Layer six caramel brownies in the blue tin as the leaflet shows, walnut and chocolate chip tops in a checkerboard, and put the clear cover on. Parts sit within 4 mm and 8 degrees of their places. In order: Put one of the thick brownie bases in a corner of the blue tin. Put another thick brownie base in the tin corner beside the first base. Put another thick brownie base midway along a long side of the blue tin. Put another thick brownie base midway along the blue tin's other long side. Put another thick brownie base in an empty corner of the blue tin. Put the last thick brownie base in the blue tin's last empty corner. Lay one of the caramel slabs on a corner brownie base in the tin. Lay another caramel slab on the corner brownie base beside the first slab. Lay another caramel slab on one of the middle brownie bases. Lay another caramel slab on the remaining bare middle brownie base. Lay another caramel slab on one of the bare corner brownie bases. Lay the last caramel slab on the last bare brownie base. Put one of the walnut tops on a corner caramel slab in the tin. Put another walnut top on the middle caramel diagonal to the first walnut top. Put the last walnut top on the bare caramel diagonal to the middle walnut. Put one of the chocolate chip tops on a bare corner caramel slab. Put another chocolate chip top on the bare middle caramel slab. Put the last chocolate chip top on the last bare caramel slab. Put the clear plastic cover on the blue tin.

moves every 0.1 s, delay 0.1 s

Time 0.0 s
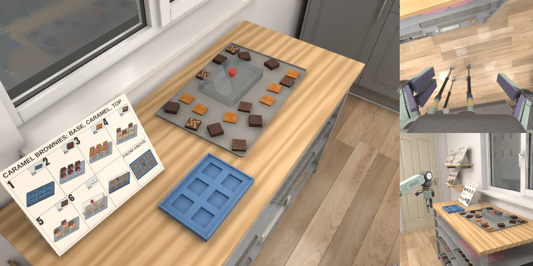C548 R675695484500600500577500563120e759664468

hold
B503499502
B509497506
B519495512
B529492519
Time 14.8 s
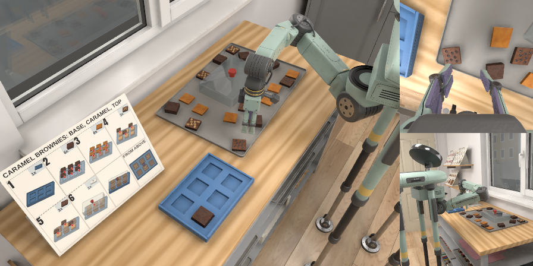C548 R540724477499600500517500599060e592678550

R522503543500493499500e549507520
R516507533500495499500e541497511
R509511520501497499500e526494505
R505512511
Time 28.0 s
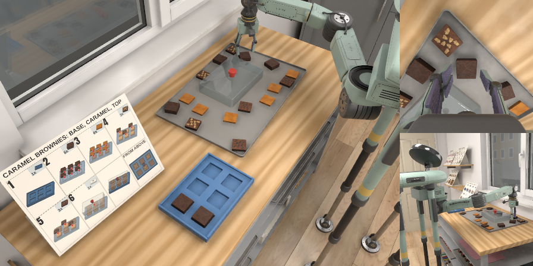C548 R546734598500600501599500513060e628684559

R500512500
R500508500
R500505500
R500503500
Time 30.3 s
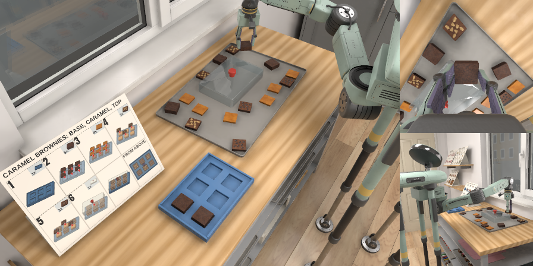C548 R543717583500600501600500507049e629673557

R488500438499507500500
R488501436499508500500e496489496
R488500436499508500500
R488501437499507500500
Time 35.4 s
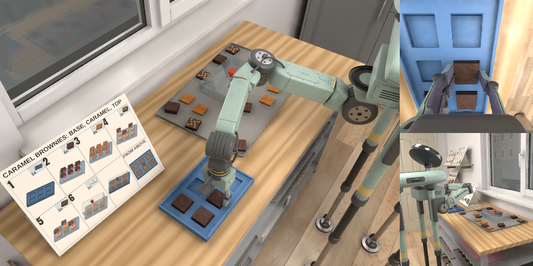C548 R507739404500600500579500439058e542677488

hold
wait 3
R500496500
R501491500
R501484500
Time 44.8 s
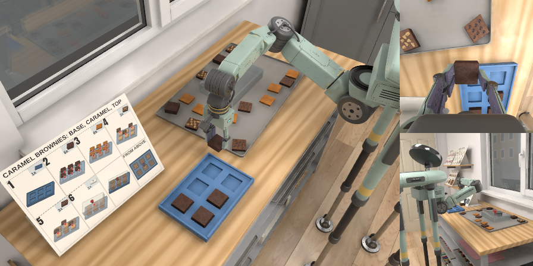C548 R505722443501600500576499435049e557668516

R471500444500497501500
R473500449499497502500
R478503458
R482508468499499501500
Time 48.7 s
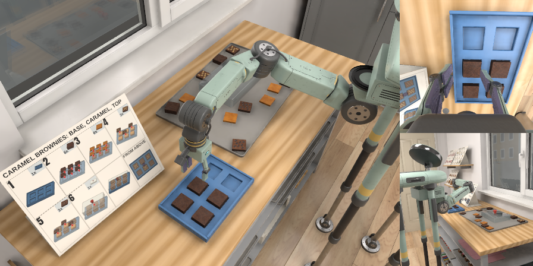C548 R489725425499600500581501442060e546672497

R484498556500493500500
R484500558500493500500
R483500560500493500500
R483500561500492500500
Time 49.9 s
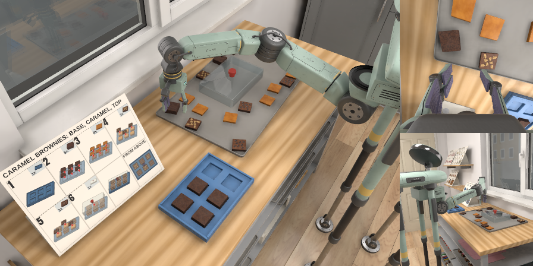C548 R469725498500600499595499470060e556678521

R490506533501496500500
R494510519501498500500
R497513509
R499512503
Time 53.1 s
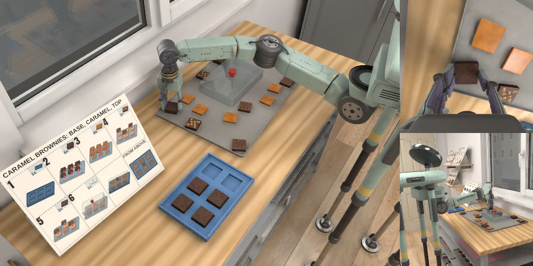C548 R466738511500600499597500474049e555685523

R500479499
R501474498
R504471493500501500500
R509472486500502500500
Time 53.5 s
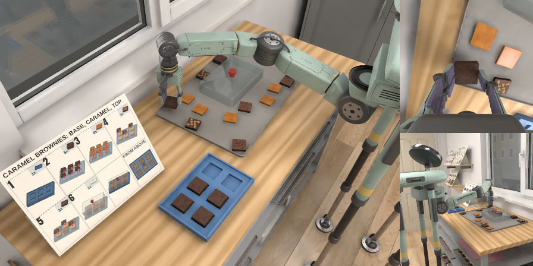C548 R466728510500600500597500474049e555680521

R516477474500503500500
R523484463500505500500
R528492452499506500500
R532497445499507499500
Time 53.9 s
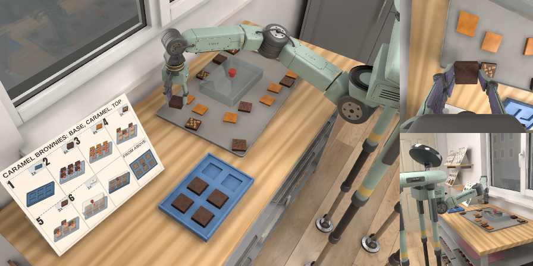C548 R475721496499600501595501468049e560674525

R534500442499507499500
R534500442499507499500
R535501441499507499500
R535500441499507499500
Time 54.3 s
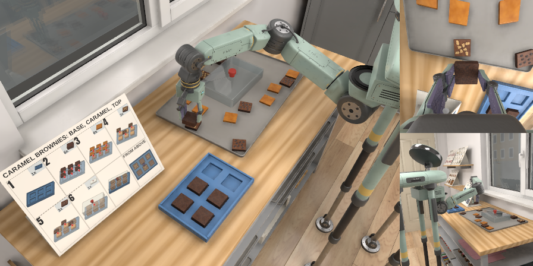C548 R489721472499600501591501458049e561671525

R535500441499507499500
R535500441499508500500
R534501441499508500500
R534500442500507499500e484504478
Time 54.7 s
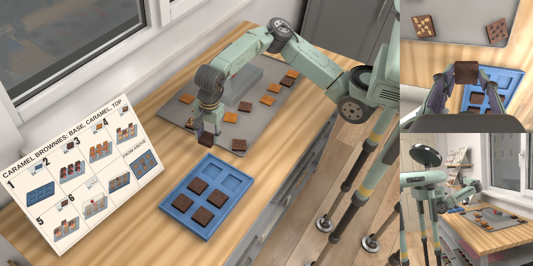C548 R504721447499600500586501448049e559667519

R533500444499506499500e481507475
R530501448499506499500e485501475
R524503458500505500500e489496477
R519508469500504500500
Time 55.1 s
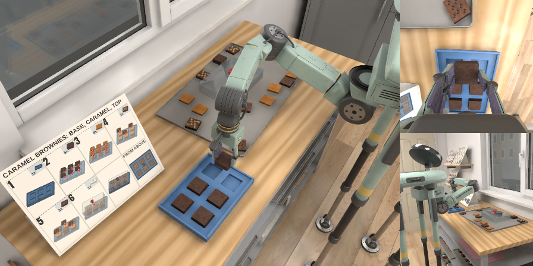C548 R516722425500600501581501441049e552667508

R511513481499503500500
R505516491
R502516497
R500514499
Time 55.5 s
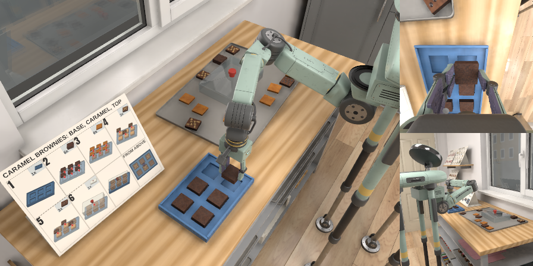C548 R519728420500600500579500439049e550669505

R500510500
R500506500
hold
hold
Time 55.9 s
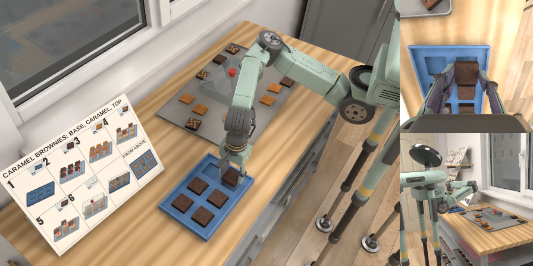C548 R519731420500600500579500439049e549671506

hold
R500505501
R500510501
R500512500
R500512500
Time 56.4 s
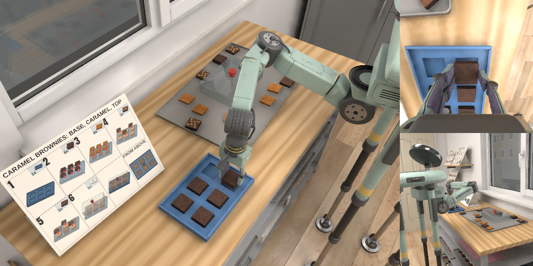C548 R519734420500600500579500439049e549672506

R500511500
R500509500
R500505500
R500502500
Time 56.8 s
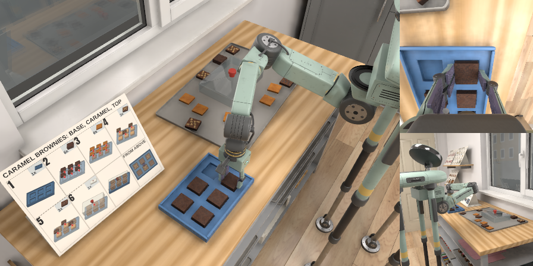C548 R519738420500600500579500439049e549674506

hold
hold
R500501500500500500514
R500501500500500500510
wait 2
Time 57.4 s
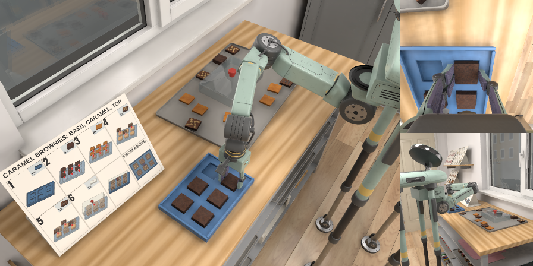C548 R519738420500600500579500439056e548674506

hold
hold
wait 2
R500494500
R500487500
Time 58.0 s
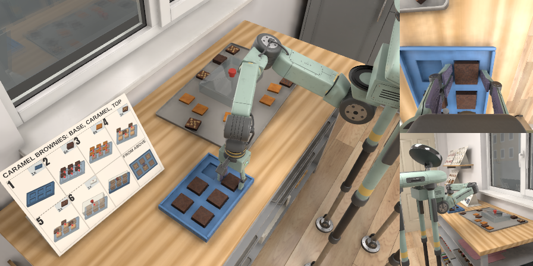C548 R519737420500600500579500439060e549673506

R500479501
R500473502
R500471508501498500500
R500471516500495500500
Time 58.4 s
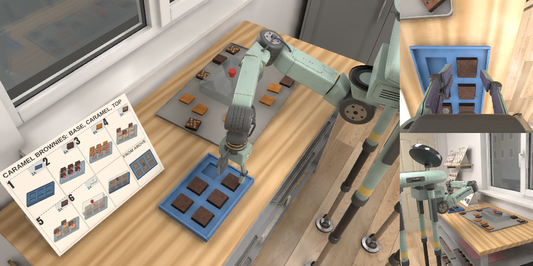C548 R519727422499600500580500440060e551669507

R500476530500492499500
R500484542500489499500
R499492554501486500500
R499498561501483500500
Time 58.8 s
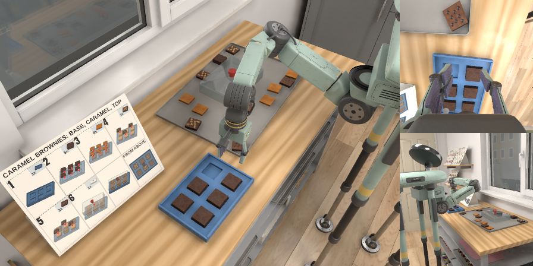C548 R519720438500600500588500453060e558668519

R500500564500482500500
R500501564500483499500
R500500564501483499500
R499500565501482499500
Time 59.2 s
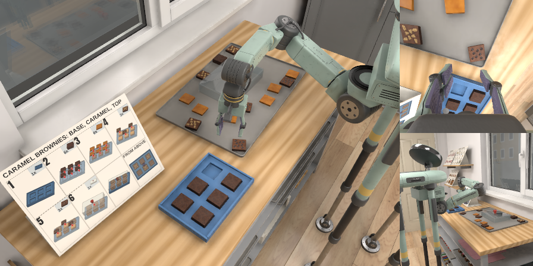C548 R519719465500600500597500477060e572674537

R500500565501482500500e539503529
R500501564501483500500e539501525
R500500564501483500500e537500521
R499500565500482500500e536497517
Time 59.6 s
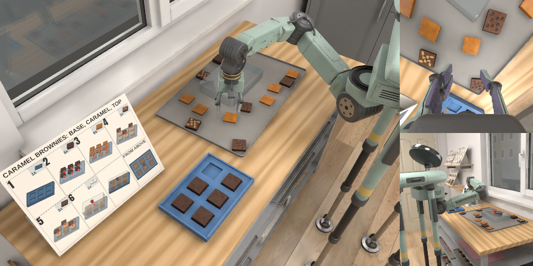C548 R520720492500600500600500502060e589677548

R499500564500482500500e533498514
R500500565501482500500e528503512
R500500565501482500500e528497509
R500500563501483500500e523497506
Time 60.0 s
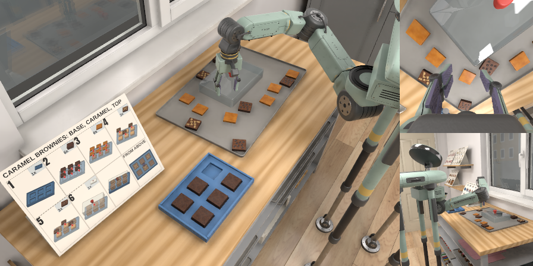C548 R520720520500600499596500528060e602676554

R499500565501483500500e518504506
R499500563501482500500
R499500564501482500500
R500500564501482500500e506495500
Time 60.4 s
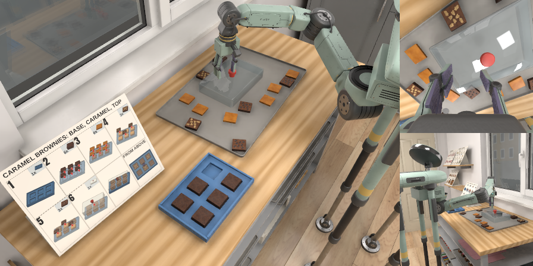C548 R520719550500600499584500554060e607679556

R500500564501483500500e503491498
R499499564501483500500
R499500561501483500500
R499502558501484500500
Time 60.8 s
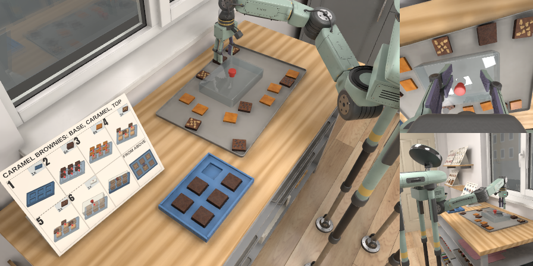C548 R520719574501600499570500571060e606678555

R499506547501487501500
R499510535501490501500
R498516520501493500500
R498520509
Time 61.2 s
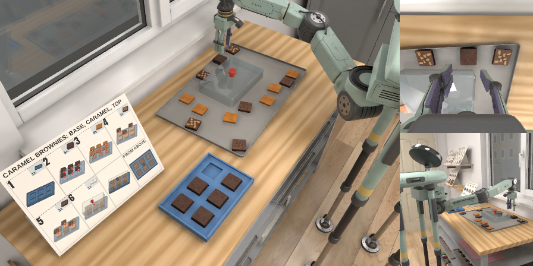C548 R520723590500600499559501581060e601681555

R498522502
R499519500
R499513499
R499507500
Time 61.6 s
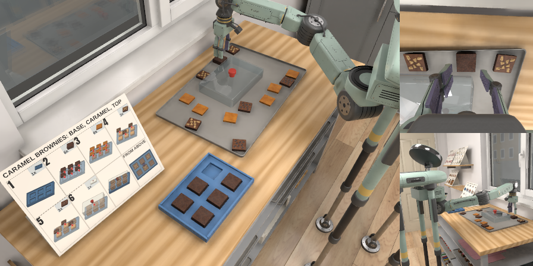C548 R520731590500600500558500581060e602684556

R500503500
hold
hold
hold
R500505500
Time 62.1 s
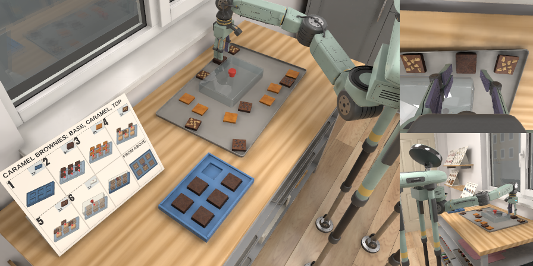C548 R520732590500600500558500581060e602685556

R500510500501500501500
R500514500
R500513500
R500512499
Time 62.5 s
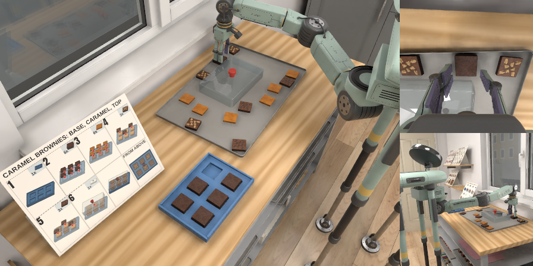C548 R520737590499600501558500581060e604687557

R500509500
R500505500
R500502500
R500501500
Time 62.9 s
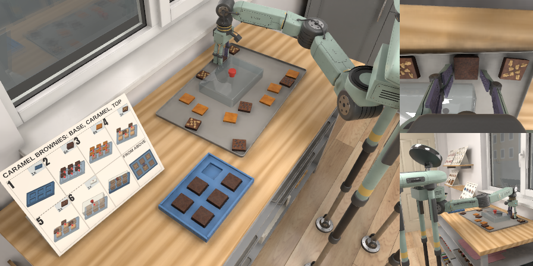C548 R520739590499600501558500581060e604688557

R500501500500500500486
hold
R500500500
hold
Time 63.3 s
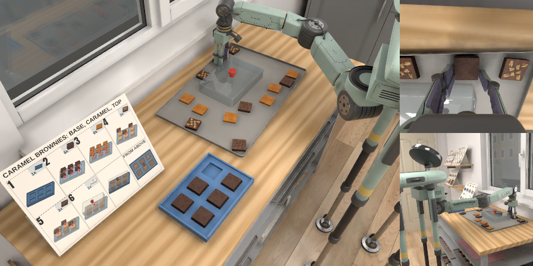C548 R520739590499600501558500581050e604688557

hold
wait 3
R500493500
R500484500499500499500
R500474500
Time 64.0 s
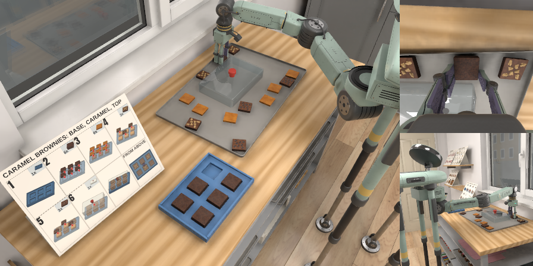C548 R520736590500600500558500581049e603687557

R500467498
R499462492
R498463483
R497471469
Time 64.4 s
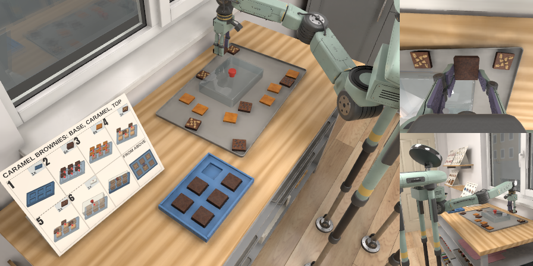C548 R520722587500600500558500581049e602680555

R497481456500500500500
R496490446
R495496438
R495500434
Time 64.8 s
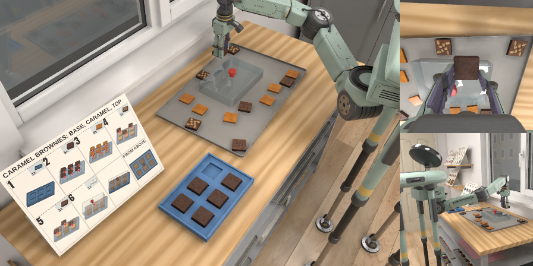C548 R518716565500600501558499581049e605676554

R495501434499501500500
R494500434
R494500432
R495500434
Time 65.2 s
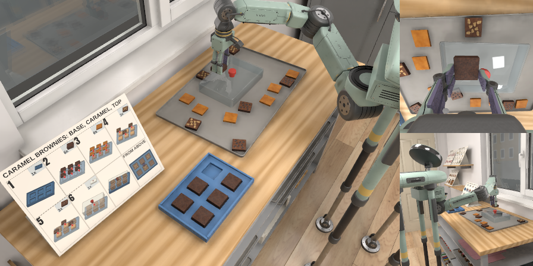C548 R515716538500600501559499581049e602674553

R495501433
R494500433
R494500434
R494500434499501500500
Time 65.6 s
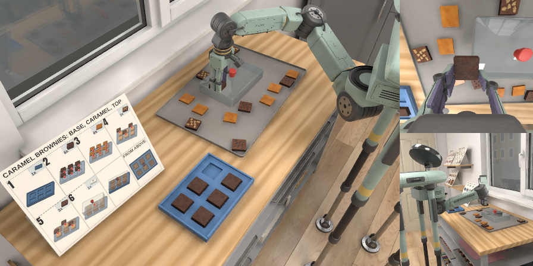C548 R513716509500600501559499581049e593671549

R495501434
R495500433
R494500433
R494500433e466489470
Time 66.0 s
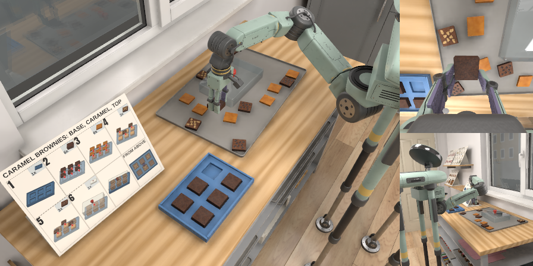C548 R510717482500600500560500580049e579668539

R494500433
R495499435
R495500435e461508463
R495500437500501500500e463510461
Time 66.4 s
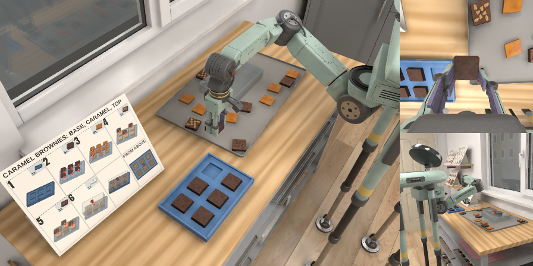C548 R508716454500600500560500580049e563666524

R495502442e469507461
R496505451e478502466
R497512464
R498519479499500501500
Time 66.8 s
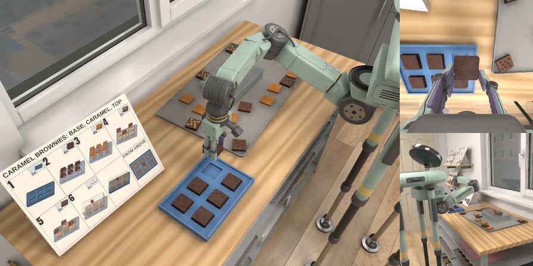C548 R506719433501600501561499580049e552668509

R499525490
R500524497
R500522499
R499515501
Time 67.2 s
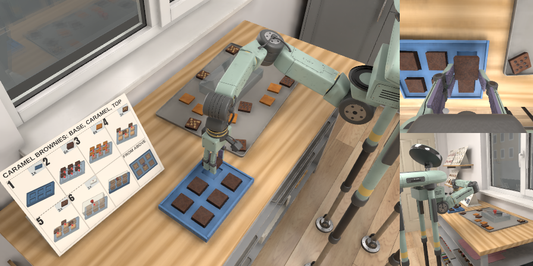C548 R506729430500600500561500580049e550673509

R500509501
hold
R500501500
hold
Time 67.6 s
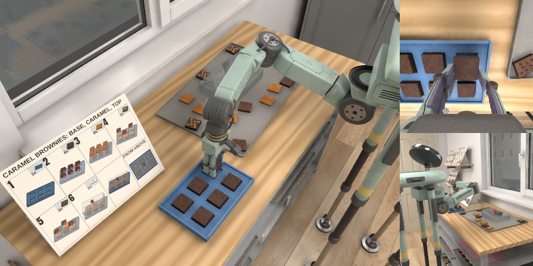C548 R506731430500600500561500580049e550674509

hold
R500505500
R501509500
R501512500
R500513500
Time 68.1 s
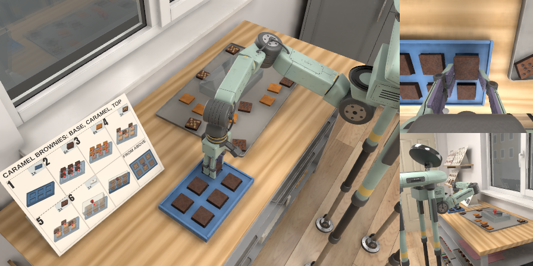C548 R506735430500600500561500580049e550675510

R500511500
R500508500
R500505500
R500503500
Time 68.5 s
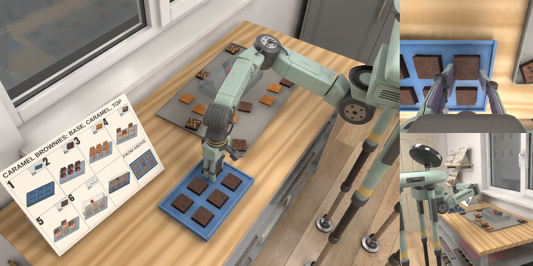C548 R506738430500600500561500580049e549677510

hold
hold
R500501500500500500515
R500501500500500500510
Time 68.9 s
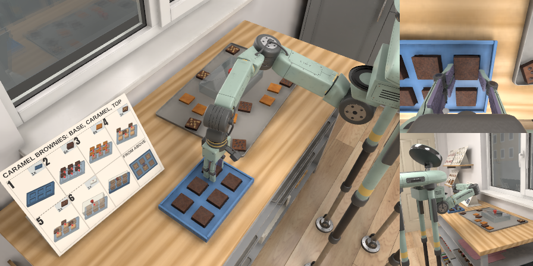C548 R506739430500600500561500580053e549677510

hold
hold
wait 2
R500496500
R500491500
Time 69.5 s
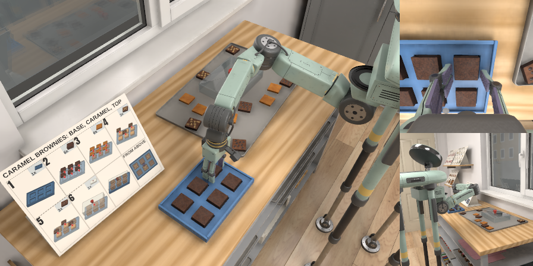C548 R506739430500600500561500580060e549677510

R500484500
R500479502
R499477507
R497477515
